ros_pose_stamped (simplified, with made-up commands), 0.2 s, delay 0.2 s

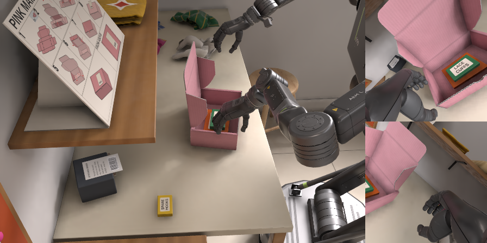R 483 -259 972, 25 8 -97, 92 30 26, 34, tips 15 22 124, 21 71 125, 4 72 125, -12 73 122, -27 74 109. L 436 127 907, 0 0 -100, -100 3 0, 62, tips 15 -10 125, 21 -87 126, 4 -86 125, -12 -87 122, -27 -88 109. Base. Camera 441 1062 1750, 13 -74 -66, -99 -15 -2
right_pose: {position: {x: 0.4831, y: -0.2586, z: 0.9723}, orientation: {x: 0.581, y: 0.803, z: 0.106, w: 0.077}}
right_gripper: {position: 0.0343}
right_thumb: {thumb_x: 0.0149, thumb_y: 0.0222, thumb_z: 0.1244}
right_index: {index_x: 0.0208, index_y: 0.0715, index_z: 0.1252}
right_middle: {middle_x: 0.0038, middle_y: 0.0715, middle_z: 0.1249}
right_ring: {ring_x: -0.0124, ring_y: 0.0726, ring_z: 0.1217}
right_little: {little_x: -0.0270, little_y: 0.0742, little_z: 0.1090}
left_pose: {position: {x: 0.4356, y: 0.1269, z: 0.9070}, orientation: {x: 0.697, y: -0.717, z: 0.000, w: 0.000}}
left_gripper: {position: 0.0617}
left_thumb: {thumb_x: 0.0154, thumb_y: -0.0097, thumb_z: 0.1246}
left_index: {index_x: 0.0210, index_y: -0.0871, index_z: 0.1257}
left_middle: {middle_x: 0.0040, middle_y: -0.0858, middle_z: 0.1254}
left_ring: {ring_x: -0.0123, ring_y: -0.0866, ring_z: 0.1216}
left_little: {little_x: -0.0275, little_y: -0.0881, little_z: 0.1091}
base: {forward: 0.0000, left: 0.0000, turn_left: 0.000}

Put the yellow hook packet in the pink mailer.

right_pose: {position: {x: 0.4825, y: -0.2582, z: 0.9729}, orientation: {x: 0.581, y: 0.803, z: 0.106, w: 0.077}}
right_gripper: {position: 0.0344}
right_thumb: {thumb_x: 0.0153, thumb_y: 0.0221, thumb_z: 0.1246}
right_index: {index_x: 0.0208, index_y: 0.0708, index_z: 0.1253}
right_middle: {middle_x: 0.0039, middle_y: 0.0717, middle_z: 0.1250}
right_ring: {ring_x: -0.0124, ring_y: 0.0725, ring_z: 0.1217}
right_little: {little_x: -0.0271, little_y: 0.0740, little_z: 0.1090}
left_pose: {position: {x: 0.4706, y: 0.2192, z: 0.8989}, orientation: {x: 0.711, y: -0.703, z: -0.001, w: 0.000}}
left_gripper: {position: 0.0630}
left_thumb: {thumb_x: 0.0145, thumb_y: -0.0076, thumb_z: 0.1246}
left_index: {index_x: 0.0210, index_y: -0.0858, index_z: 0.1257}
left_middle: {middle_x: 0.0040, middle_y: -0.0856, middle_z: 0.1252}
left_ring: {ring_x: -0.0121, ring_y: -0.0867, ring_z: 0.1216}
left_little: {little_x: -0.0276, little_y: -0.0881, little_z: 0.1091}
base: {forward: -0.0001, left: -0.0001, turn_left: 0.000}
